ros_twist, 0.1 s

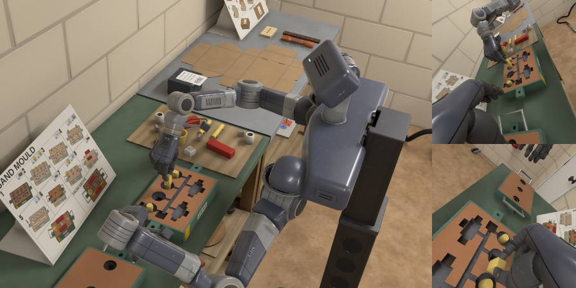R 486 92 978, -1 -1 -100, -1 100 -1, 5, tips 15 32 124, 16 60 125, 6 45 63, -10 42 56, -22 41 51. L 391 423 1063, 6 -16 -98, -34 92 -17, 96, tips 15 12 123, 21 -106 124, 4 -106 125, -13 -107 122, -28 -104 102. Base. Camera -111 1221 2109, 29 -74 -61, -91 -41 7

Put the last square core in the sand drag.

right_twist: {linear: {x: 0.036, y: 0.103, z: -0.080}, angular: {x: 0.00, y: 0.00, z: 0.00}}
right_gripper: {position: 0.000}
right_thumb: {thumb_x: 0.000, thumb_y: 0.000, thumb_z: 0.000}
right_index: {index_x: 0.000, index_y: 0.000, index_z: 0.000}
right_middle: {middle_x: 0.000, middle_y: 0.000, middle_z: 0.000}
right_ring: {ring_x: 0.000, ring_y: 0.000, ring_z: 0.000}
right_little: {little_x: 0.000, little_y: 0.000, little_z: 0.000}
left_twist: {linear: {x: 0.000, y: 0.000, z: 0.000}, angular: {x: 0.00, y: 0.00, z: 0.00}}
left_gripper: {position: 0.096}
left_thumb: {thumb_x: 0.000, thumb_y: 0.000, thumb_z: 0.000}
left_index: {index_x: 0.000, index_y: 0.000, index_z: 0.000}
left_middle: {middle_x: 0.000, middle_y: 0.000, middle_z: 0.000}
left_ring: {ring_x: 0.000, ring_y: 0.000, ring_z: 0.000}
left_little: {little_x: 0.000, little_y: 0.000, little_z: 0.000}
cmd_vel: {linear: {x: 0.000, y: 0.000}, angular: {z: 0.00}}
